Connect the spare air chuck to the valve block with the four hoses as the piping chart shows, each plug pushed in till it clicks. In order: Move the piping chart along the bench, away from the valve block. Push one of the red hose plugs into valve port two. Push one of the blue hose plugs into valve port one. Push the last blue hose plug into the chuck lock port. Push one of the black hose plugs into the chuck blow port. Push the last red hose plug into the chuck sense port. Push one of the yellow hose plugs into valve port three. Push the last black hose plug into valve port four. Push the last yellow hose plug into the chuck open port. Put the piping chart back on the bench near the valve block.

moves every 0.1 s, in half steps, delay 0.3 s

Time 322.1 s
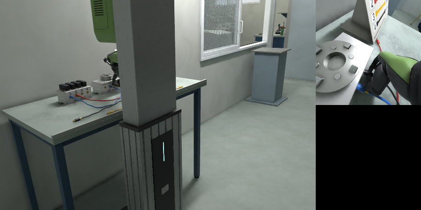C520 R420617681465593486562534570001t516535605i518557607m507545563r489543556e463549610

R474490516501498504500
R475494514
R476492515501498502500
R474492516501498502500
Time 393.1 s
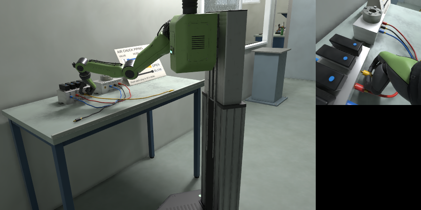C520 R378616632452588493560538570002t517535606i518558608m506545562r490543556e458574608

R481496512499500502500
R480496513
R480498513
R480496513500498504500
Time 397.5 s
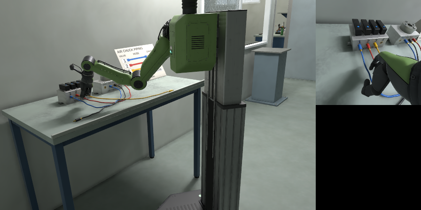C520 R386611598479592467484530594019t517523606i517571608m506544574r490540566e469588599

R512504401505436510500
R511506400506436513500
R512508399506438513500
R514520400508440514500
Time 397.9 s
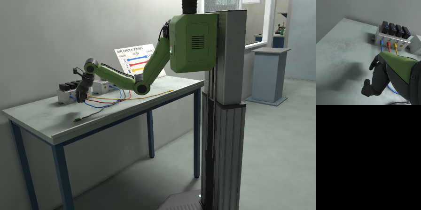C520 R389612577494593464438525575019t517523606i517571608m506544574r490540566e474593591

R512532406507446516500
R509540437505462510500
R504538472503482507500
R502526494501494503500
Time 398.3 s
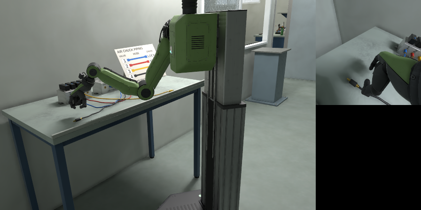C520 R392614557501594467410515541019t517523606i517571608m506544574r490540566e479597579

hold
R500500500500500500500
hold
R500500500
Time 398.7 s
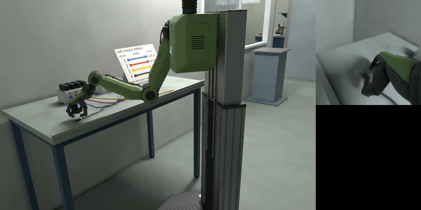C520 R393621549501595470404509525019t517523606i517571608m506544574r490540566e484599575

R503504499
R506510499
R506516499
R503518499
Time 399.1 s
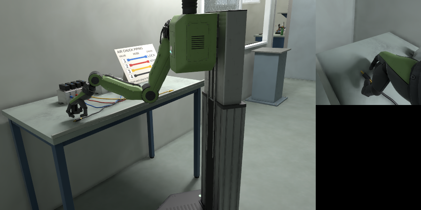C520 R393621549501595470403509525019t517523606i517571608m506544574r490540566e484599575

R501518498
R501516498501500498500
R500510500
R500506500i499500500
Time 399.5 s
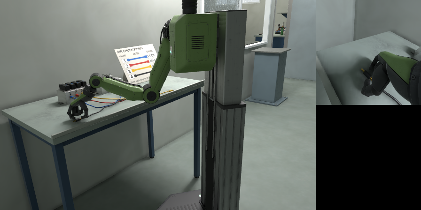C520 R394624549501595470403509525019t517523606i517571608m506544574r490540566e485600575

hold
Rt500503500i499497501
Rt500505500i500496501
Ri500496501
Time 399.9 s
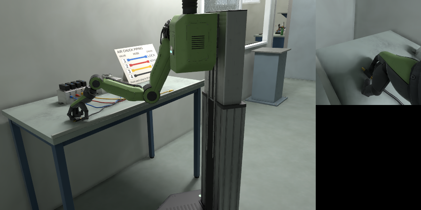C520 R394626549501595470403509524019t517523606i518571607m506544574r490540566e486600575

Ri500496501
Rt500502500i500496501
Ri500495501
Rt500502500i500495500
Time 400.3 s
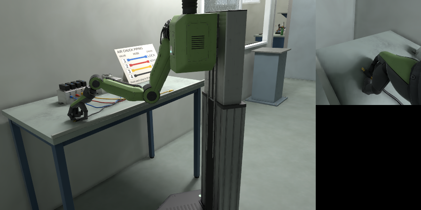C520 R394626549501595470403509524013t517527606i517567607m506544574r490540566e486600575

Rt500503500i500495500
Rt500503500i500495500
Rt500500499i500499500
Rt501505497i501496497m500500498r500500498
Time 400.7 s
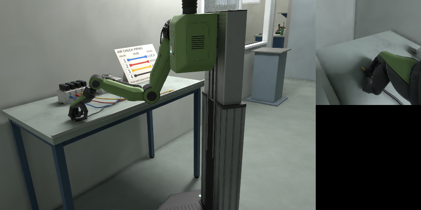C520 R394626549501595470403509524008t517529607i518562608m506543574r490540566e486600575

Rt502510495i502492495m500500497r500500497
Rt502512495i502490495m500500497r500500497
R501494498t501509496i501492496m500500497r500500497
R501486498500500500500t501509496i501491496m500500497r500500497
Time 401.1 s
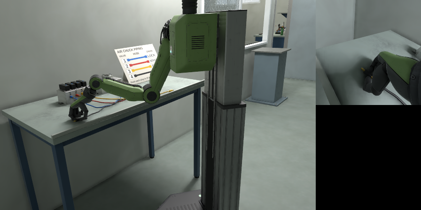C520 R394626549502595470403509524005t517532606i519559606m506544573r490540565e486600575

R498474499499500502500t501507497i501492496m500500497r500500497
R498464499t501503499i501495498m500500497r500501497
R500454500499500502500t501501499i501497499m500500497r500501497
R500452500m500500497
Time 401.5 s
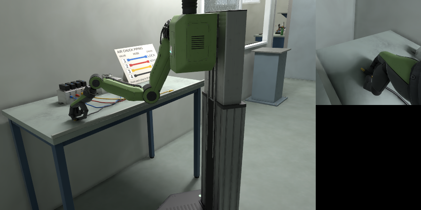C520 R394625549502595470403510524002t517534605i518559607m506544569r490540561e485600575

R500466500m500500497r500501498
Rt500504498i501493497m500501498
R500500500500500500500
Rm500501499r500501499
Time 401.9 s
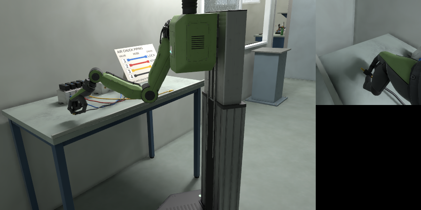C520 R394616549501595470403508525003t518533606i519560607m506544565r490541557e483599574

hold
hold
B500500499
B502500491
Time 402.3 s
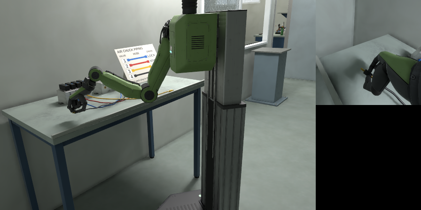C520 R394615549500595470403508525003t518533606i519559607m506545563r490542556e483599574

B504500475
B507500456
R501500503 B510499442
B512499434
R501500503 B511499435
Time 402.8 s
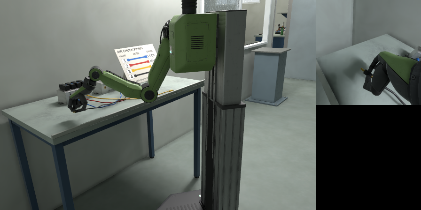C520 R394615551500595470404508526004t518533606i519559607m506545563r490543556e483599576

B509499444
B507500458
R501498498 B504500477
Rt501504498
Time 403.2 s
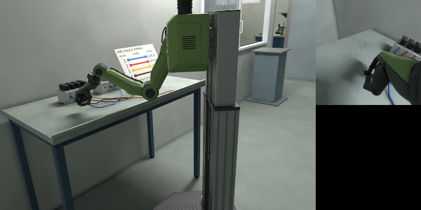C520 R394615579494595471411508544003t517534606i519558607m506545563r490543556e486599586

R499500498i501493497
Ri500494498
hold
Ri501494497
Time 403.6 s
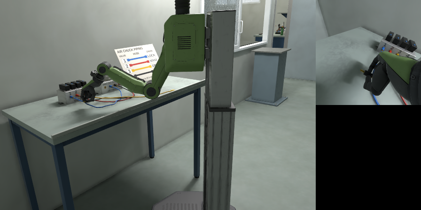C520 R395615591492595471414508551003t517534606i519558607m506545563r490543556e488599590

hold
hold
hold
hold
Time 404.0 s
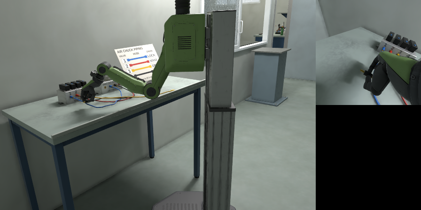C520 R395615591492595471414508551003t517534606i518558608m506545563r490543556e487599590

hold
hold
hold
hold
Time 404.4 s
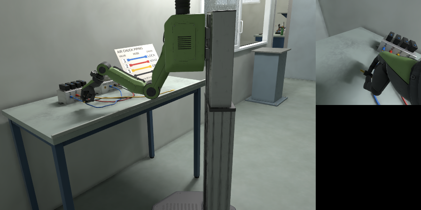C520 R395615591492595471414508551003t517534606i518558608m506545563r490543556e487599590

hold
hold
hold
hold
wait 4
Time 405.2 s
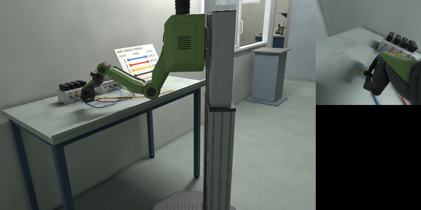C520 R395615591492595471414508551003t517534606i518558608m506545563r490543556e487599590

hold
Rt501503499
hold
hold
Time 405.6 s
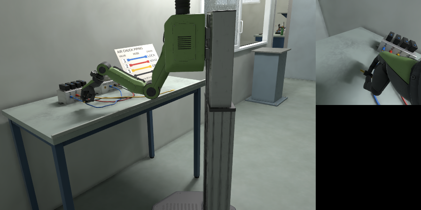C520 R395615591492595471414508551003t517534606i518558608m506545563r490543556e487599590

hold
hold
hold
hold
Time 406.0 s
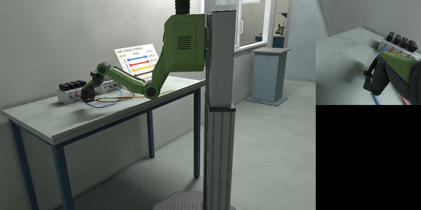C520 R395615591492595471414508551003t517533606i518558608m506545563r490543556e487599590

hold
hold
hold
hold
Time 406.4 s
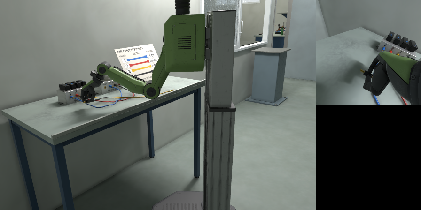C520 R395615591492595471414508551003t517533606i518558608m506545563r490543556e487599590

hold
hold
hold
hold
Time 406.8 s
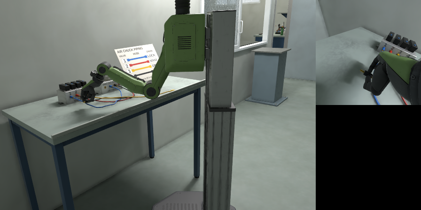C520 R395615591492595471414508551003t517533607i518558608m506545563r490543556e487599590

hold
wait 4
R500498506497508497500
R502498515493516496500
R503498526490526493500
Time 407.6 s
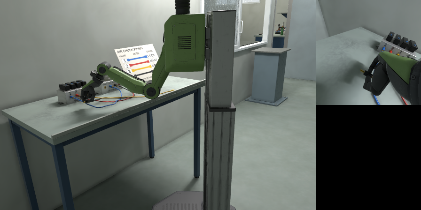C520 R395615591492595471414508551003t517533607i518558608m506545563r490543556e487599590

R504498530488530490500
R503496532488534490500
R503496532488534490500
R503496532488534490500
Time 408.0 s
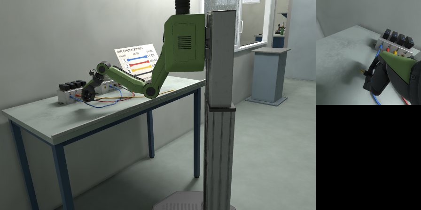C520 R396615593492594468420513559003t517533607i518558608m506545563r490543556e487598592

R504496530488534490500
R503496532490534491500
R503496532490534491500
R504498530491536493500
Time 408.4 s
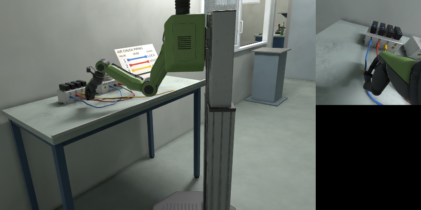C520 R396614599490592461437524574003t517533607i518558608m506545563r490543556e484596597

R504498530491536493500
R503496532491536493500
R504496530492536491500
R504498530492536491500
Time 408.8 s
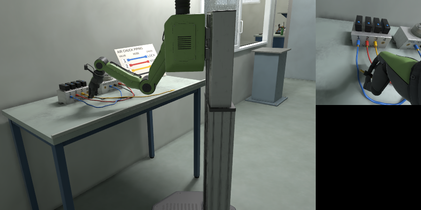C520 R396613605485589458459533585003t517533607i518558608m506545563r490543556e482594600

R504496530493536494500
R504496530493536494500
R504496528495536494500
R504498530495536494500
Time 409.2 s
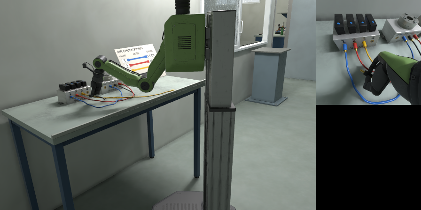C520 R397613611478588457483540590003t517533607i518558608m506545563r490543556e479592604

R504498530495536494500
R502498528495536494500
R501498527495536494500
R500500529497536495500
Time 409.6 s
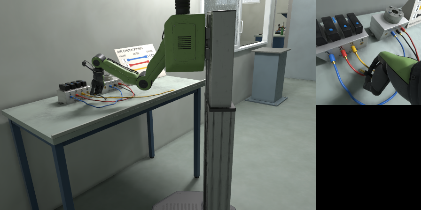C520 R397612617471587460509544589003t517533607i518558608m506545563r490543556e477590606

R500502529497536495500
R496506530497536497500
R491512531499536498500
R485518529498528499500
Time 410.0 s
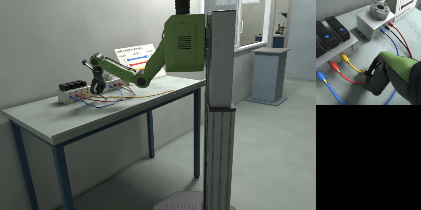C520 R397612623464587465533546582003t518533607i518558608m506545563r490543556e474587609

R483524524500518500500t501505498i501493496
R487516515500508500500t502507497i502492495
Rt501506498i501493496
Rt500504498i501494497
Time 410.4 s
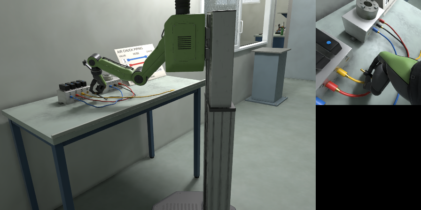C520 R395614629459587472551547572003t518533607i518558608m506545563r490543556e471583611

hold
Ri501495497
hold
hold
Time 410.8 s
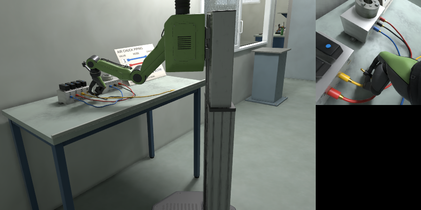C520 R393617631458587474555547569003t519533607i518557607m506545563r490543556e470582611

hold
R502500501501496502500
R502500501503490503500
R504502501505484506500
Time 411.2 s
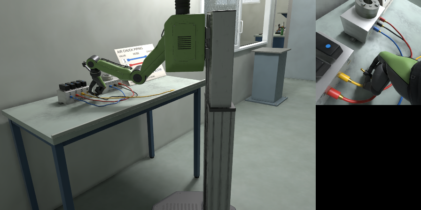C520 R393617631458587474555547569003t519533607i518558607m506545563r490543556e470582611

R504502501507482506500
R504500501505484506500
R502500501505488504500
hold
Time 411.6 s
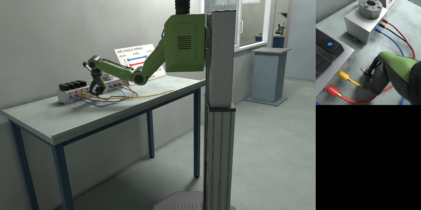C520 R394617631457586473548547575003t519533607i518558607m506545563r490543556e472584611

hold
R501500498500500500500
hold
R498500499
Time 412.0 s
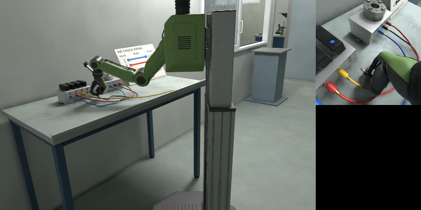C520 R394617632457586472541546579003t519533607i518558607m506545563r490543556e474586612

R492500506500496500500
R487498511502494501500
R483498514
R483498514500498500500
R483500514
R483500516
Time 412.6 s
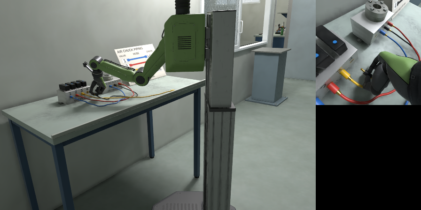C520 R393617633458586472539546580003t519533607i518558607m506545563r490543556e473585612

R483500516
R485498515
R488498511
R491500508
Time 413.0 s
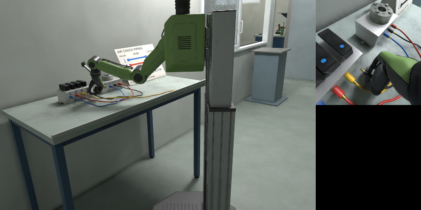C520 R389617635458586471539545580003t519533607i518558607m506545563r490543556e470581613

R491500508
R494500507
R494498507
R494498507t500505498i501494497
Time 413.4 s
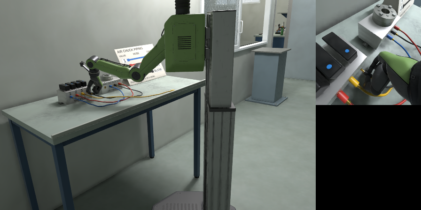C520 R387617638458586471539546580003t519533607i518558607m506545563r490543556e468579614

R492500506t500506497i501492496
R491500508t501508496i502491495
Rt502509495i502490494
Rt503510495i502489494
